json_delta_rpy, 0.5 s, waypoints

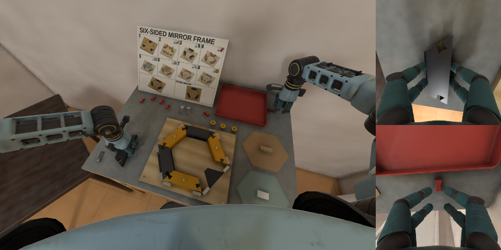R 521 -485 38, -6 -13 -99, 90 -43 0, 22, tips 19 -19 131, 19 19 131, -19 19 131, -19 -19 131. L 383 236 18, 3 10 -99, -32 -94 -11, 39, tips 19 27 131, 19 -28 131, -19 -28 131, -19 27 131. Base. Head -5 58. Camera 122 -7 588, 53 -5 -85, -9 -100 0

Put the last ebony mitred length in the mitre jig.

{"right": {"thumb": {"thumb_x": 0.0, "thumb_y": 0.6, "thumb_z": 0.1}, "index": {"index_x": 0.0, "index_y": 0.5, "index_z": -0.1}, "middle": {"middle_x": 0.0, "middle_y": 0.3, "middle_z": 0.1}, "ring": {"ring_x": 0.0, "ring_y": -0.2, "ring_z": -0.2}}, "left": {"position": {"x": -5.9, "y": -13.1, "z": 48.4}, "rotation": {"roll": 0.0, "pitch": -0.3, "yaw": -1.0}, "grip": 0.20, "thumb": {"thumb_x": 0.0, "thumb_y": -13.1, "thumb_z": -3.7}, "index": {"index_x": 0.0, "index_y": 20.9, "index_z": -5.6}, "middle": {"middle_x": 0.0, "middle_y": 19.8, "middle_z": -5.9}, "ring": {"ring_x": 0.0, "ring_y": -20.0, "ring_z": -5.7}}, "base": {"forward": -0.1, "left": -0.1, "turn_left": 0.0}}
